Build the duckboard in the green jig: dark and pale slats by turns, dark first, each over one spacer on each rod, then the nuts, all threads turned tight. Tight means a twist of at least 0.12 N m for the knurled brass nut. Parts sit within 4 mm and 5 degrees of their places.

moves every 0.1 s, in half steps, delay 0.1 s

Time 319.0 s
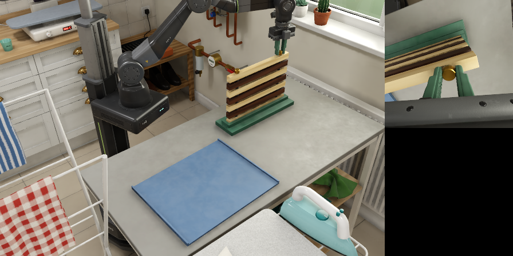C536 R588707681500600500595500531021e495638679

R498498498500612500500
R498498500500612498500
R496498501500612498500
R496498501500604500500
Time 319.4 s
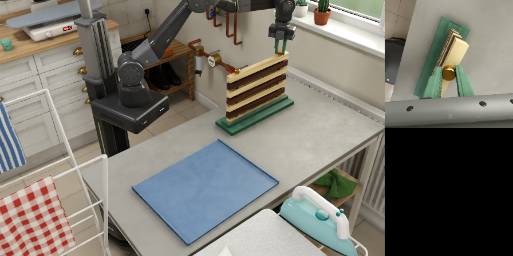C536 R588707681500600500587500451021e495638679

R498498498500592500510
R498498498500566500509
R498498498500538500500
R496498501500516500500
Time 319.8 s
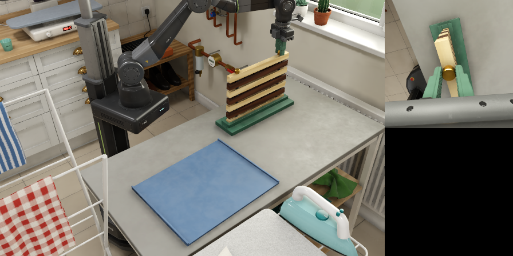C536 R588707681500600500545500411021e495638679

R496498501
hold
R498498498500500498500
hold
hold
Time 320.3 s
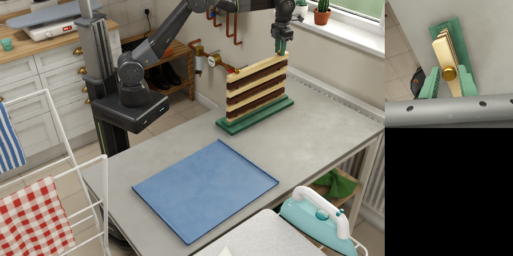C536 R588707681500600500541500409030e495638679

R496498499500454500500
R496498499500408500500
R498498500500390500500
R498498500500388500500
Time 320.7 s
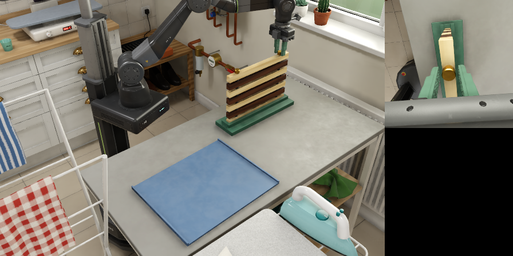C536 R587707681500600500568500427030e495638679

R496498501500388500500
R496498499500388500500
R496496499500388500500
R498498498500388500500
